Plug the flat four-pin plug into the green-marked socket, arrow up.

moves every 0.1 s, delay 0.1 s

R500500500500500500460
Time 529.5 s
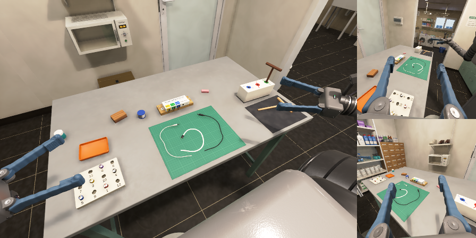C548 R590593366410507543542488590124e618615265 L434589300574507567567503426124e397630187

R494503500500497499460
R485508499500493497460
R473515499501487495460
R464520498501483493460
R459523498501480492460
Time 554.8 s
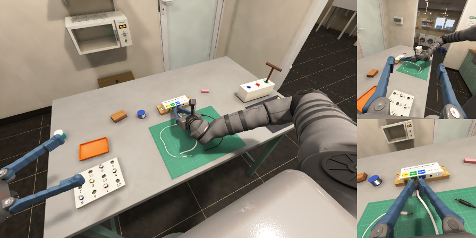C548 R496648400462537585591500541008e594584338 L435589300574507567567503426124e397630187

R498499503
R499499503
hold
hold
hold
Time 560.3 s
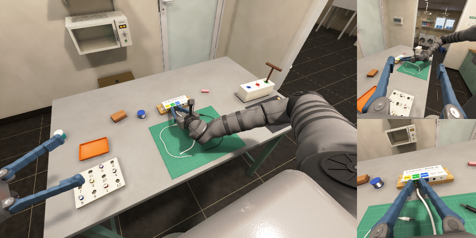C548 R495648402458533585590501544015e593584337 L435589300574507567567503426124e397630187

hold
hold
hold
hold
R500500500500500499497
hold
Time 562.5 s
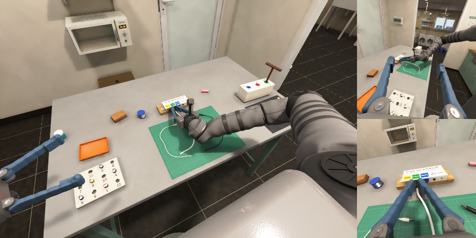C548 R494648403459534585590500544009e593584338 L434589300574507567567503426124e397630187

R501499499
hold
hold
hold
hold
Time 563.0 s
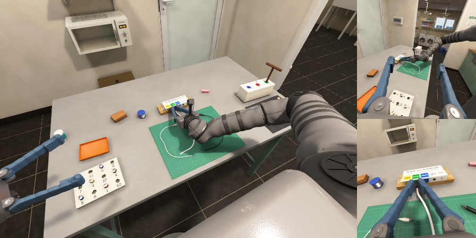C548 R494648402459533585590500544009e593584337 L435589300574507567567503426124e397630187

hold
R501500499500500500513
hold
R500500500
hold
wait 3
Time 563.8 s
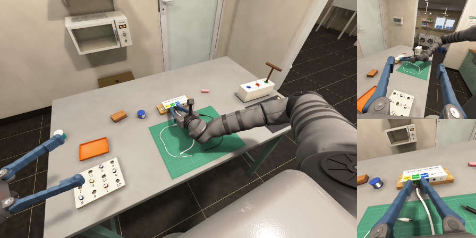C548 R494648402459533585590500544022e593584338 L434589300574507567567503426124e397630187

hold
R502496495
R506489488e508493498
R510481480e515489495
R513475475e520487493
R513473473e521488491
R513474474e520489491
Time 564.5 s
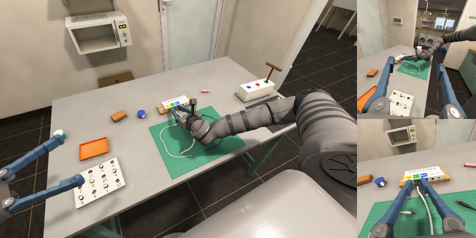C548 R498641395459534585590500544022e599580335 L434589300574507567567503426124e397630187

R511478477e516491492
R509482481e513492493
R506487486
hold
hold
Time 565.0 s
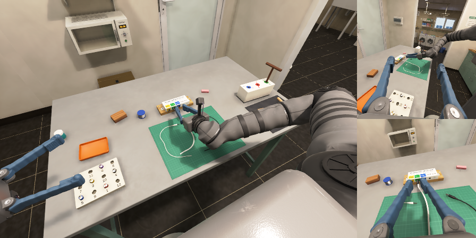C548 R502633387459534585590500544022e605577332 L434589300574507567567503426124e397630187

hold
hold
hold
hold
hold
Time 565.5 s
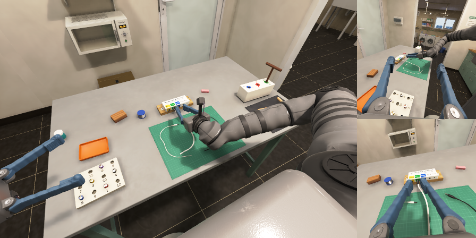C548 R502633386459533585590500544022e605577332 L434589300574507567567503426124e397630187

hold
hold
hold
hold
hold
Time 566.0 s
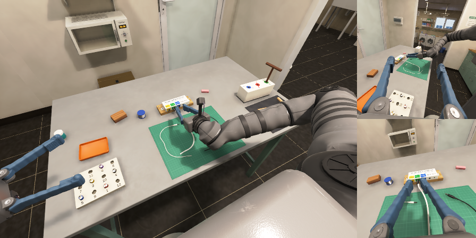C548 R502633386459533585590500544022e605577332 L434589300574507567567503426124e397630187

done
